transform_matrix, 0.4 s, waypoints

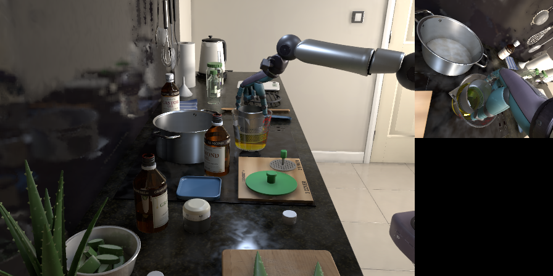R 487 -407 133, 0 0 -100, 68 -74 0, 59, tips 15 -4 125, 15 94 126, 6 45 63, -10 43 56, -22 42 51. Base. Camera 900 782 520, -20 -91 -37, -98 22 0
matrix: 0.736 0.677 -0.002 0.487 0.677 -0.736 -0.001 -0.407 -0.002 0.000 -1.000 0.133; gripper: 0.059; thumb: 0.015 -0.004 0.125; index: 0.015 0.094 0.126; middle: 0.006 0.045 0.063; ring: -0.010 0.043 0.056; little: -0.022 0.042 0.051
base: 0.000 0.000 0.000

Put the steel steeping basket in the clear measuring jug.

matrix: 0.736 0.677 -0.001 0.487 0.677 -0.736 -0.001 -0.408 -0.001 0.000 -1.000 0.110; gripper: 0.044; thumb: 0.014 0.006 0.126; index: 0.015 0.083 0.127; middle: 0.007 0.045 0.063; ring: -0.010 0.042 0.056; little: -0.021 0.042 0.051
